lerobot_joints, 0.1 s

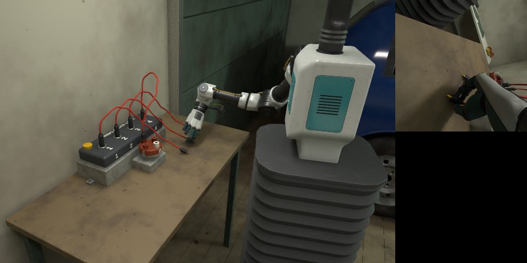R joints 14 40 81 80 -85 -112, 455 -379 847, 41 6 -91, -15 99 0, 14, tips 15 31 125, 24 60 126, 6 60 126, -10 40 66, -21 39 60. Torso joints 409. Base. Camera 182 881 1567, 16 -87 -47, -98 -20 3
{"j1.pos": 14.4, "j2.pos": 39.5, "j3.pos": 80.9, "j4.pos": 80.1, "j5.pos": -85.0, "j6.pos": -112.0, "grip.pos": 15, "thumb_x.pos": 14.6, "thumb_y.pos": 31.2, "thumb_z.pos": 124.9, "index_x.pos": 24.1, "index_y.pos": 60.4, "index_z.pos": 126.5, "middle_x.pos": 6.2, "middle_y.pos": 60.0, "middle_z.pos": 125.6, "ring_x.pos": -9.8, "ring_y.pos": 40.1, "ring_z.pos": 65.9, "little_x.pos": -21.4, "little_y.pos": 39.1, "little_z.pos": 59.6, "t1.pos": 409.0, "forward.pos": 0.0, "left.pos": 0.0, "turn_left.pos": 0.0}

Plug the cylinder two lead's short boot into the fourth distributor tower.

{"j1.pos": 14.5, "j2.pos": 39.5, "j3.pos": 80.9, "j4.pos": 80.1, "j5.pos": -85.0, "j6.pos": -112.0, "grip.pos": 0, "thumb_x.pos": 14.7, "thumb_y.pos": 30.2, "thumb_z.pos": 124.8, "index_x.pos": 24.0, "index_y.pos": 59.6, "index_z.pos": 125.4, "middle_x.pos": 6.2, "middle_y.pos": 54.0, "middle_z.pos": 125.6, "ring_x.pos": -9.8, "ring_y.pos": 40.4, "ring_z.pos": 65.7, "little_x.pos": -21.4, "little_y.pos": 39.2, "little_z.pos": 59.5, "t1.pos": 409.0, "forward.pos": -0.1, "left.pos": 0.1, "turn_left.pos": 0.0}
